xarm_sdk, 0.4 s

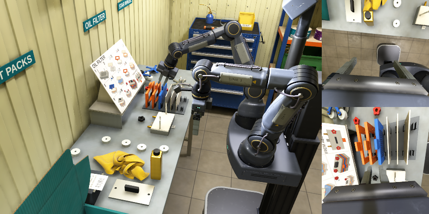R 571 -226 186, 33 -9 -94, -94 9 -34, 21. L 341 280 291, 0 0 -100, -6 -100 0, 110. Base. Camera 337 1165 918, 14 -83 -54, -98 -18 2
right.set_servo_cartesian([571.1, -226.3, 185.6, -160.2, -3.4, -96.6])
right.set_gripper_position(159)
left.set_servo_cartesian([340.8, 279.9, 291.0, 179.8, 0.0, -3.6])
left.set_gripper_position(850)
base.move(0.0, 0.0, 0.0)

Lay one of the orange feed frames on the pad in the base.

right.set_servo_cartesian([607.4, -286.6, 177.1, -175.6, -0.6, -94.7])
left.set_servo_cartesian([340.9, 279.7, 291.0, 179.8, 0.0, -3.6])
base.move(-0.1, 0.0, 0.0)
